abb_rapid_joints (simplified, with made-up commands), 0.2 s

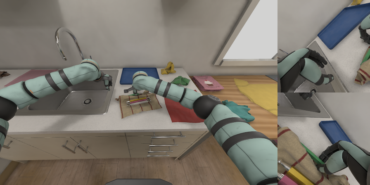R joints 81 24 -62 76 69 -86 80, 610 24 924, 0 -1 -100, 98 22 0, 14, tips 13 26 105, 18 53 105, 3 53 106. L joints 78 60 -61 97 83 -81 82, 607 186 988, 0 -9 -100, -100 0 0, 30, tips 13 -18 104, 18 -61 105, 4 -61 105. Torso joints 233. Base. Head 0 35. Camera 155 1 1363, 73 0 -68, 0 -100 0
T_ROB_R: MoveAbsJ [80.7,23.9,-61.7,75.7,68.5,-85.8,80.1], v10, fine, tool0;
T_ROB_R: g_MoveTo 14.0;
T_ROB_R: Set_thumb [12.8,26.0,104.7];
T_ROB_R: Set_index [17.7,52.7,105.5];
T_ROB_R: Set_middle [3.3,52.6,105.6];
T_ROB_L: MoveAbsJ [78.5,59.7,-61.0,96.6,82.6,-80.7,82.4], v10, fine, tool0;
T_ROB_L: g_MoveTo 30.1;
T_ROB_L: Set_thumb [12.9,-18.2,104.1];
T_ROB_L: Set_index [17.7,-60.9,105.0];
T_ROB_L: Set_middle [3.7,-60.9,104.8];
Set_torso [232.8];
Set_base [0.0,0.0,0.0];
Set_head [0.0,35.0];

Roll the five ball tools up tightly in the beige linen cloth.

T_ROB_R: MoveAbsJ [80.9,23.9,-61.6,75.8,68.8,-86.0,80.1], v20, fine, tool0;
T_ROB_R: g_MoveTo 0.0;
T_ROB_R: Set_thumb [12.8,32.0,104.7];
T_ROB_R: Set_index [17.7,46.7,105.5];
T_ROB_R: Set_middle [3.3,46.6,105.6];
T_ROB_L: g_MoveTo 30.4;
T_ROB_L: Set_thumb [13.1,-17.8,103.9];
T_ROB_L: Set_middle [3.7,-60.8,104.9];
Set_base [0.1,-0.1,0.0];
